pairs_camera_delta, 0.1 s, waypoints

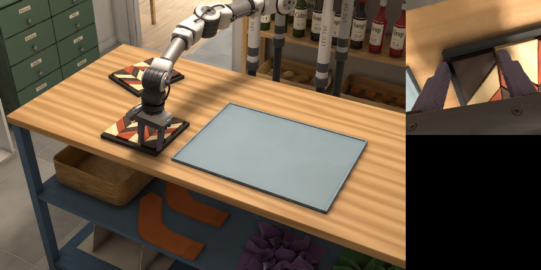R -165 23 1695, -12 83 55, -86 -36 36, 58. Base. Camera 1009, -2 -82 -56

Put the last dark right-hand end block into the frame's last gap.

position x=+0 y=-7 z=-4 rotation rx=-0.2 ry=+0.4 rz=+0.8 grip=-3 | base forward=+0 left=+0 turn_left=+0.0
